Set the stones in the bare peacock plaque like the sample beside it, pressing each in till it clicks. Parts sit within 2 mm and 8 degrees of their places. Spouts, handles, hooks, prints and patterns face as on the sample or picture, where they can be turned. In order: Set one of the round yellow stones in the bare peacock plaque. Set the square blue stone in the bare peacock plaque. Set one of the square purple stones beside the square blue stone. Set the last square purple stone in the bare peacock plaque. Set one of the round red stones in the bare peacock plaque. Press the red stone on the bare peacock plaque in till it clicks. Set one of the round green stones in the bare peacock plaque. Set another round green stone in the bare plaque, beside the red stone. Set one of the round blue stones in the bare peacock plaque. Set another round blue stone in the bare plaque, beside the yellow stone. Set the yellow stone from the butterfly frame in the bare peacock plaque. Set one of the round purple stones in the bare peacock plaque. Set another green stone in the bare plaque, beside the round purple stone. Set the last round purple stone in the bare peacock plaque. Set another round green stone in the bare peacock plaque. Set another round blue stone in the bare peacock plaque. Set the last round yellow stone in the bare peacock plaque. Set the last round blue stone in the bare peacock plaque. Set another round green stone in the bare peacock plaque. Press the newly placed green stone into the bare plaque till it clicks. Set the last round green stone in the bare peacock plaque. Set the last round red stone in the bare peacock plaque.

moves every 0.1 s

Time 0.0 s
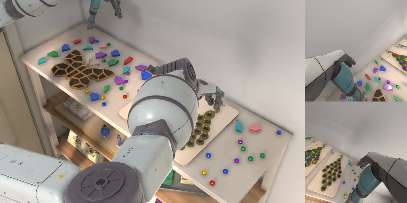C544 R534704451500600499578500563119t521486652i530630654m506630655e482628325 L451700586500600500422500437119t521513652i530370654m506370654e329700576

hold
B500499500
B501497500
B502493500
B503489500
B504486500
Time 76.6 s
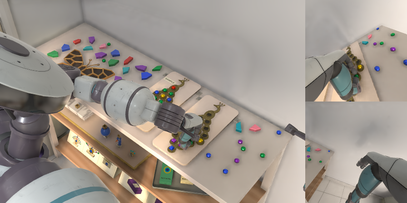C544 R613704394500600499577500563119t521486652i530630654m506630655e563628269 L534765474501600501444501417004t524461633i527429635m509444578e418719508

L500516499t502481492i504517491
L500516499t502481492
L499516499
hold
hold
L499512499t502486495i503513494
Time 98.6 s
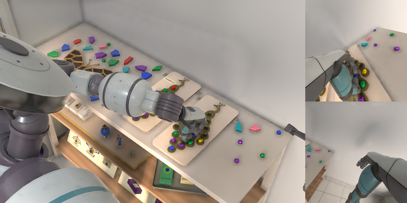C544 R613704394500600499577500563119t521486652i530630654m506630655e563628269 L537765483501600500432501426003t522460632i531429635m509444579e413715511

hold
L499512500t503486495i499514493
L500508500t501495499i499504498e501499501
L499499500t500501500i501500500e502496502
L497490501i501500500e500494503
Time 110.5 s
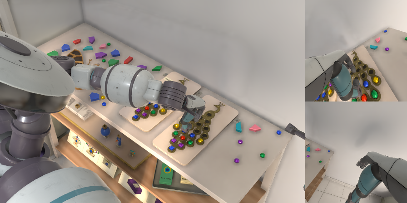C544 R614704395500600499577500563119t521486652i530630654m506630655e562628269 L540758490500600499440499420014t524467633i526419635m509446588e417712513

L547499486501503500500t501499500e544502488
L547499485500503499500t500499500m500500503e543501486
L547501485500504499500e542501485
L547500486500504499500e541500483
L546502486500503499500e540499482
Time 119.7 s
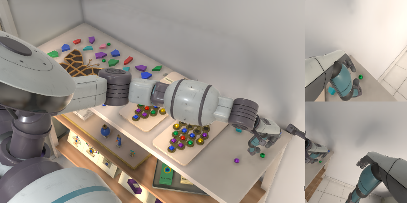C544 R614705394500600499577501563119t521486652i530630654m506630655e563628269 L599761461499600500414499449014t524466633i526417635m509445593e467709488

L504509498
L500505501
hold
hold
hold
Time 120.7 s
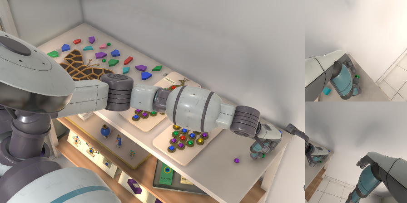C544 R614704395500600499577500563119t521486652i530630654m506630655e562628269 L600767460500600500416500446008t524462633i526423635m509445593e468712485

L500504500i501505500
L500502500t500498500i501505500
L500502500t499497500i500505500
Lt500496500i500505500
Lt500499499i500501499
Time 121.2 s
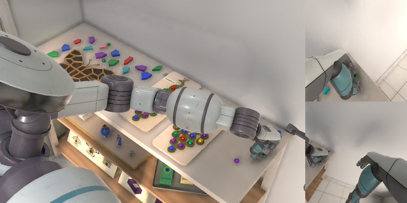C544 R614704395500600499577500563119t521486652i530630654m506630655e562628269 L600768460500600500416500446003t524460634i527428636m509445593e468713485

Lt501497498i501503498m500500498
Lt501495497i501505496m500501496
Li501505497
L500497500t501494498i501506497m500500496
L499493500m500500496
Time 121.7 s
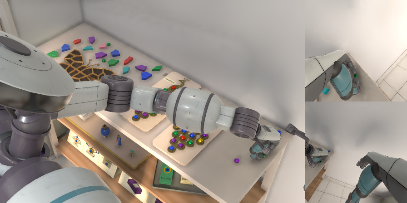C544 R614704395500600499577500563119t521486652i530630654m506630655e563628269 L600768460500600500416500446003t524460633i527428635m509446589e468713485

L499485500m500500496e500491506
L496479502m500500496
L489478507500501500500
L478483512500503500500m500500496
L467489518500504500500
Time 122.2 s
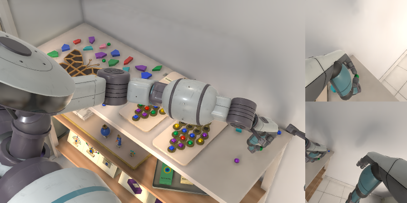C544 R614705394500600499577500563119t521486652i530630654m506630655e562628269 L595758463501600500415500447003t524460633i527429635m509446583e464709491

L458495522500504501500m500500496e460499530
L453500525500504501500e454498531
L452500526499505501500m500499498e450498529
L451501526499505501500e448498526
L451501526499505500500e447496524
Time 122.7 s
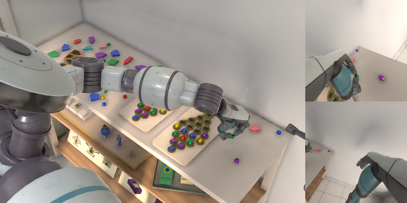C544 R614704395500600499577500563119t521486652i530630654m506630655e562628269 L570757476500600501411501454003t525460633i527429635m509445579e439709507

L451501526499505501500e447494522
L452502526500505501500e448493519
L456505523500504501500e452493515
L463507520499503501500e458494511
L474506514499503501500e470495506
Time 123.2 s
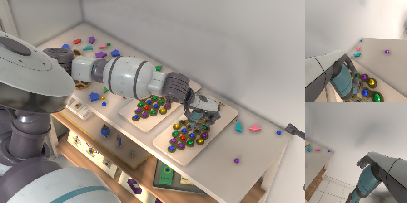C544 R614704395500600499577500563119t521486652i530630654m506630655e562628269 L546758489500600500408501462003t525460633i527429635m509445579e412705517

L484505509e482497503
L493502504
hold
hold
hold
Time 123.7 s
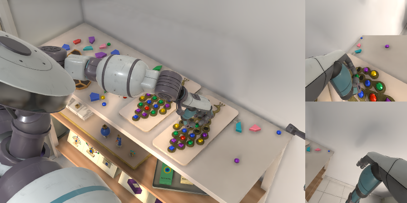C544 R614705395500600499577500563119t521486652i530630654m506630655e562628269 L542760492500600500407500463003t525460633i527429635m509445579e407705517

L501502498t500492497i501507497
L502503495t501487494i502512494m500500502
L503505494t501483492i503515492m500500501
L502506495i503516491
L501507498t502482491i503517491m500499499
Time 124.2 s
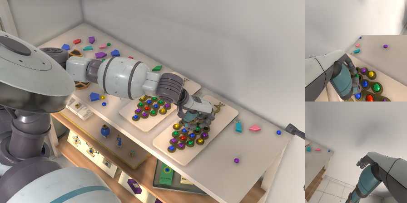C544 R614704395500600499577500563119t521486652i530630654m506630655e562628269 L543762489500600500407500463002t524460634i528429636m509445580e409706517

L500506500
L500505500
L500505500
L501507499
L501511500
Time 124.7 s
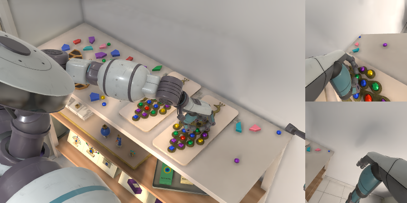C544 R613704395500600499577500563119t521486652i530630654m506630655e563628269 L543764490500600500407500463002t521459633i534430637m509444579e408707516

L500514500t507483492i497516489
L500516499
L500517500t506482492i498515491
L499517502
hold
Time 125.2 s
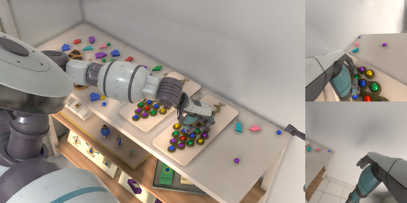C544 R613704394500600499577500563119t521486652i530630654m506630655e563628269 L543765489501600500407501463004t521461632i530430635m509444579e409708516

L499517500
L499517500
hold
L499516500t504485496i499513494
L499513500t501495499i499504499
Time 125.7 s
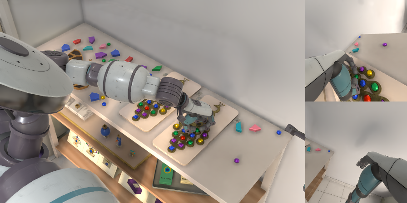C544 R613704394500600499577500563119t521486652i530630654m506630655e563628269 L543765489501600500407501463004t520461632i530430634m509444579e409708516

L499508501t501500500i501500500
L499499501t501501500i501500500e499495503
L501489499t501502500i501499500
L508482491
L517482482500499499500t501504500i500494500m500501504
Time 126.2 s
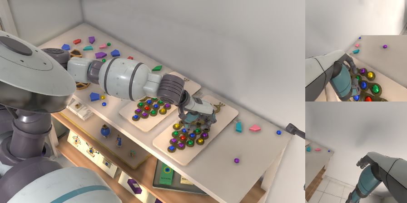C544 R614704395500600499577500563119t521486652i530630654m506630655e563628269 L544761488500600500407500463006t521463632i530429635m509444579e411706516

L526490471500498500500t502506501i498489501m500500507
L533496464500497500500i497490500m500500507e544508487
L537499461501497500500t502502501i496494500m500500507e548508484
L537500462501497500500t501499501m499501506e548508480
L536501461500497500500t501498500i498499500m499501505e547508477
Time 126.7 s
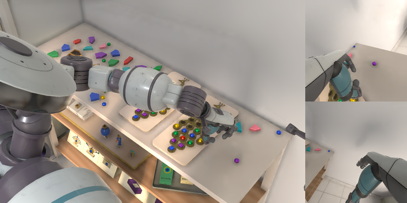C544 R614704395500600499577501563119t521486652i530630654m506630655e563628269 L562758469500600500409500459016t523468633i526418635m509445589e433710509

L534502462500497500500t501498500m500501504e543508476
L527508469501497500500e534509478
L520513478e523509483
L511514488500499499500e511508490
L504510496
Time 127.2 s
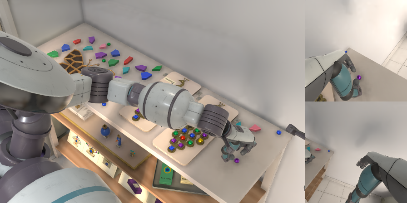C544 R614705394500600499577501563119t521486652i530630654m506630655e563628269 L574763455499600500411499455014t524466633i526418635m509446593e449715498

hold
L499502500
hold
hold
L501502500500498500500t500499500i500501500
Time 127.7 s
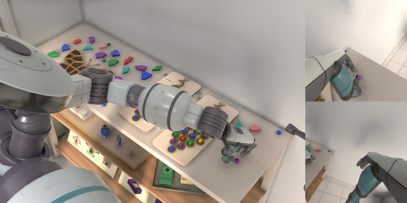C544 R614704395500600499577500563119t521486652i530630654m506630655e562628269 L575764455500600500411500455014t524466633i526418635m509446593e449715498

L502505500500496500500t500496500i500504500
L502508500500495500500
L501508500500496500500t500496500i501504500
L500506500i501504500
L500505500i501504500
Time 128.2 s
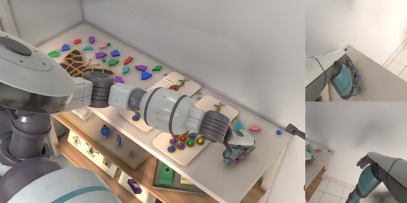C544 R614704395500600499577500563119t521486652i530630654m506630655e562628269 L575767455500600500414500449007t524462633i527423635m509446593e450718496

Lt500498500i500504500
L500502500t500497500i500504500
Lt500497500i500504500
Lt500496500i501504501
Lt500500499i500501500
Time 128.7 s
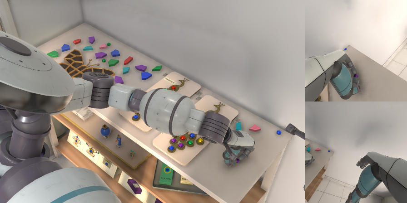C544 R614704395500600499577500563119t521486652i530630654m506630655e562628269 L575768455500600500414500449002t524459634i527427636m509446593e450718496

Lt500498498i500502498m500500498
Lt500496497i500504497m500501496
L500497500t501495498
L500492500t501494498i501506498m500500496
L499485501m500500496
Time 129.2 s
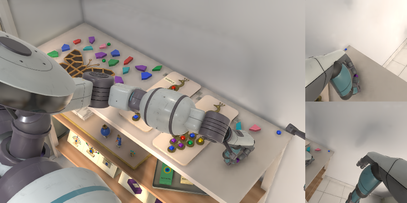C544 R614704395500600499577500563119t521486652i530630654m506630655e563628269 L575767455500600500414500449002t524460633i527427635m509447589e450718496

L497479504500501500500m500500496e499489508
L491478510500504500500m500500496e491486514
L483482518500507500500e480487519
L474490527500510500500m500500496e465488524
L468495536500512500500e455487527
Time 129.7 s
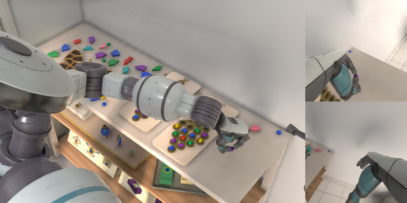C544 R614705394500600499577500563119t521486652i530630654m506630655e562628269 L568757462500600501409501458002t524460633i527428636m509446583e441711504

L464498540499514501500m500500497e449486527
L462500540499515501500m500499498e446486525
L462500541499515500500e446484522
L462501541499515500500e448482519
L462501541499515500500t500493498i501506497m500499499e450480516
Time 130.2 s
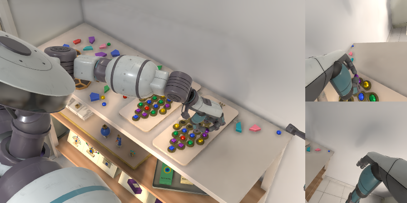C544 R614704395500600499577500563119t521486652i530630654m506630655e562628269 L548757484500600501401500483002t524460633i527428636m509445580e414703517

L463501540499515500500
L466503537499513500500
L471506531499511501500
L480507522499508501500
L488505514500505500500
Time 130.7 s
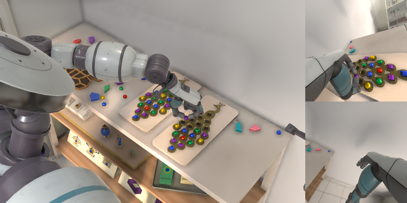C544 R613704395500600499577500563119t521486652i530630654m506630655e562628269 L532759501500600500400500506003t524459634i527428636m509445579e394696521

L494503507
hold
L501500500499500501500
hold
L500500500500500500500
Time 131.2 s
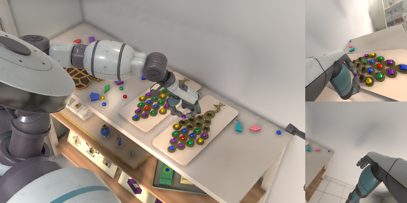C544 R614704395500600499577500563119t521486652i530630654m506630655e562628269 L531759503500600500400500508002t524459634i527428636m509445579e393696522

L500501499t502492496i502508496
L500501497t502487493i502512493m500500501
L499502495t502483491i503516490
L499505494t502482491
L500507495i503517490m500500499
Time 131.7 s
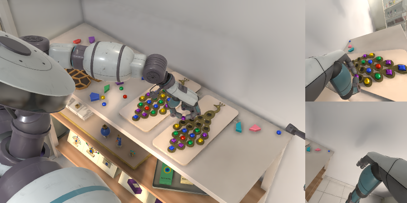C544 R614704395500600499577500563119t521486652i530630654m506630655e562628269 L530761502500600500400500508002t524459634i527428636m509445580e392696521

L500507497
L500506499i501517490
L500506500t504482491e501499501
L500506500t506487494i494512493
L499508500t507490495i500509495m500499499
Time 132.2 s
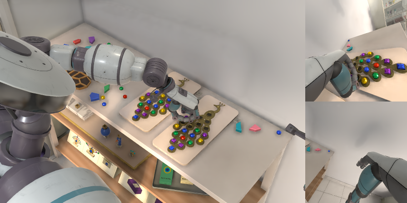C544 R614705395500600499577501563119t521486652i530630654m506630655e563628269 L530764501500600500400500508000t523451630i528436632m509445579e393697521

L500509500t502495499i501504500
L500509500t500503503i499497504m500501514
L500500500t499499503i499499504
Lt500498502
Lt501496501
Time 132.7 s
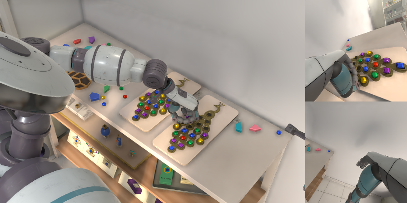C544 R613704394500600499577500563119t521486652i530630654m506630655e562628269 L530765501500600500400500508000t523452634i528436634m509446592e393698521

Lt501497498i500502499
Lt502492496i501505497m500500497
Lt503489494i502508495
L500499500t502493496i501504497
L499495500t501504499i499493500m500501501
L500489501t501514501i498485501m500500503
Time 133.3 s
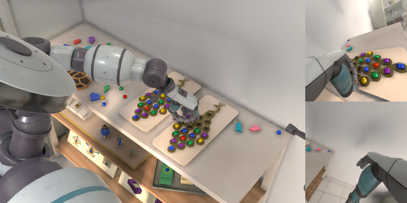C544 R614705395500600499577500563119t521486652i530630654m506630655e562628269 L530764501500600500400500508000t524452632i528433633m509446590e393698521

L500486501t500516502i497482502
L501490502500496500500t500512502
L502496504500492500500t500505500
L504499508500488500500
L505500511500484500500
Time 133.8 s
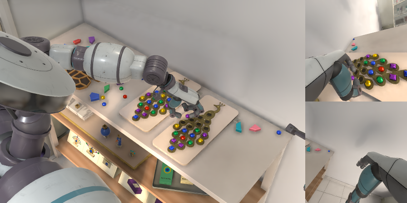C544 R614704395500600499577500563119t521486652i530630654m506630655e562628269 L532760503500600500400500494014t524466633i526417636m509445592e393697521

L505500513500481500500
L505501513501480500500e506504499
L504501511501483500500
L504503508501487500500
L502504505501492500500
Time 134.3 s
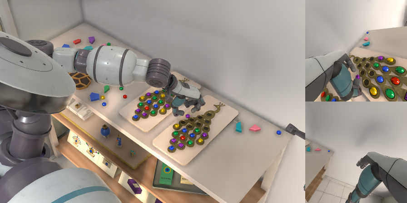C544 R614704395500600499577500563119t521486652i530630654m506630655e562628269 L534761509500600499407500464014t524466633i526417636m509445592e396700520

L501504502
hold
hold
hold
L501502500500503500500t500498500i501503500
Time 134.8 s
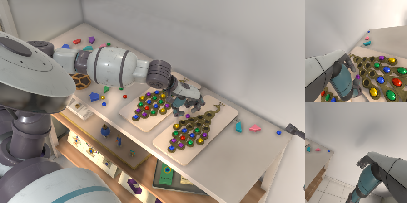C544 R614704395500600499577500563119t521486652i530630654m506630655e562628269 L534762509500600500407500464014t524466633i526417636m509445592e396701520

L502504501500505500500t500495500i501505500
L502506501500504500500i501505500
L501507500500503500500i500505500
L500507499500502500500i500505500
L500505500t500499500i501505500
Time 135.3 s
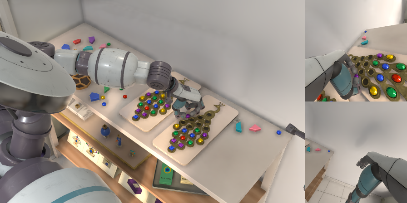C544 R614704395500600499577500563119t521486652i530630654m506630655e563628269 L535765509500600500405500470005t524461633i526425636m509445592e396701520

L500503500t500498500i501505500
L500502500t500497500i501505500
Lt500499500i500502500
Lt500499499i500502499
Lt500497498i500503498m500500497
Lm500501496
Lt501495498i501504498
